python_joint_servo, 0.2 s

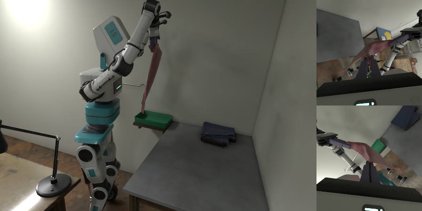R joints 128 27 -53 54 -47 113 52, 374 -97 714, -5 73 -69, 29 -65 -71, 3. L joints 143 38 -84 67 148 -96 -134, 372 103 713, 12 -74 -67, -28 -67 69, 12. Torso joints 399. Base. Camera 497 -1259 751, -5 94 -32, 100 8 6
right.servo_j([2.226, 0.463, -0.931, 0.941, -0.828, 1.971, 0.908])
right.gripper.move(0.003)
left.servo_j([2.497, 0.667, -1.458, 1.168, 2.582, -1.675, -2.336])
left.gripper.move(0.012)
torso.move(0.399)
base.move(0.000, 0.000, 0.000)

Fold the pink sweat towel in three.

right.servo_j([2.226, 0.466, -0.930, 0.943, -0.826, 1.973, 0.911])
right.gripper.move(0.000)
left.servo_j([2.498, 0.665, -1.458, 1.168, 2.583, -1.673, -2.334])
left.gripper.move(0.006)
base.move(0.056, -0.003, -0.087)
